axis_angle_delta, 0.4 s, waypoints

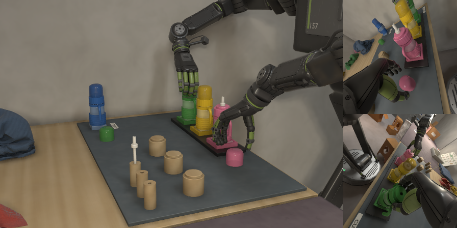R 325 -415 139, 1 -2 -100, 8 100 -2, 47, tips 14 16 124, 21 78 125, 4 78 125, -12 71 122, -28 72 109. L 352 -30 72, 0 0 -100, -50 86 -1, 62, tips 15 -8 124, 21 -85 126, 4 -85 126, -13 -86 122, -28 -88 109. Base. Camera 903 904 470, -34 -90 -28, -93 36 -1

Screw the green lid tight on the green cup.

right position: -0.1 -0.1 -0.2; rotation: 0.01 -0.02 -1.00 40.3; gripper: 3.3; thumb: 0.4 3.9 -1.2; index: -0.1 -2.4 -0.6; middle: 0.1 -1.5 -0.4; ring: -0.1 0.0 0.0; little: 0.0 0.0 0.0
left position: 0.1 0.0 0.0; gripper: 6.2; thumb: 0.0 0.1 0.1; index: 0.0 0.0 0.0; middle: 0.0 0.0 0.0; ring: 0.0 0.0 0.0; little: 0.0 0.0 0.0
base: -0.1 0.0 0.0
